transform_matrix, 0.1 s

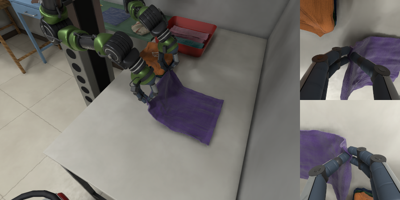R 392 -250 122, 10 0 -99, -98 -15 -10, 0, tips 0 -10 145, 12 4 147, -12 5 147. L 401 -32 122, 10 0 -99, 99 0 10, 0, tips 0 8 146, 12 -8 148, -12 -8 147. Base. Camera 607 -671 659, -28 59 -76, 90 43 0
right matrix: 0.154 -0.983 0.105 0.392 -0.988 -0.155 0.000 -0.250 0.017 -0.103 -0.995 0.122; gripper: 0.000; thumb: 0.000 -0.010 0.145; index: 0.012 0.004 0.147; middle: -0.012 0.005 0.147
left matrix: 0.004 0.995 0.105 0.401 1.000 -0.004 0.000 -0.032 0.001 0.105 -0.995 0.122; gripper: 0.000; thumb: 0.000 0.008 0.146; index: 0.012 -0.008 0.148; middle: -0.012 -0.008 0.147
base: 0.000 0.000 0.000

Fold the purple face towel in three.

right matrix: 0.154 -0.983 0.096 0.394 -0.988 -0.155 -0.004 -0.250 0.018 -0.094 -0.995 0.121; thumb: 0.000 0.003 0.140; index: 0.012 -0.005 0.142; middle: -0.012 -0.005 0.142
left matrix: 0.004 0.996 0.092 0.402 1.000 -0.005 0.005 -0.031 0.005 0.092 -0.996 0.121; thumb: 0.000 -0.004 0.140; index: 0.012 0.004 0.142; middle: -0.012 0.002 0.143
